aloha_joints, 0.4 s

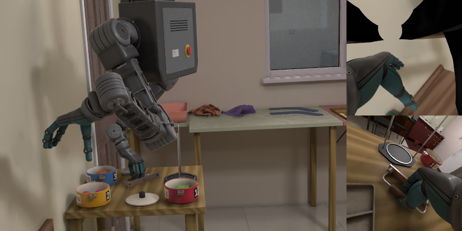R joints 37 43 -91 86 83 -73 -128, 261 -226 15, 2 -1 -100, -98 19 -2, 14, tips 16 33 124, 21 63 126, 4 60 125, -12 57 122. L joints -25 -5 111 122 90 -113 -64, 2 541 362, 27 -1 -96, -96 0 -27, 96, tips 15 12 123, 21 -106 124, 4 -106 125, -12 -107 122. Torso joints 568. Base. Camera -773 1516 671, 42 -89 -19, -90 -42 -6
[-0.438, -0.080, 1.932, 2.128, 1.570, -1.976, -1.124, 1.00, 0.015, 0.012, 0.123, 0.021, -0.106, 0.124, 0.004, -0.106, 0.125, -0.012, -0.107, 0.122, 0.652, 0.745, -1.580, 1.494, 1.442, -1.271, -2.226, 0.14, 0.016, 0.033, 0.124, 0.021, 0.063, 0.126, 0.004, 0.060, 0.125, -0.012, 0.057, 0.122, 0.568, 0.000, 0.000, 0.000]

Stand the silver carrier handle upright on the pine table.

[-0.438, -0.080, 1.932, 2.129, 1.570, -1.976, -1.124, 1.00, 0.015, 0.012, 0.123, 0.021, -0.106, 0.124, 0.004, -0.106, 0.125, -0.012, -0.107, 0.122, 0.657, 0.768, -1.585, 1.545, 1.406, -1.260, -2.184, 0.00, 0.016, 0.047, 0.120, 0.020, 0.054, 0.123, 0.004, 0.057, 0.124, -0.012, 0.056, 0.121, 0.568, 0.000, 0.000, 0.000]
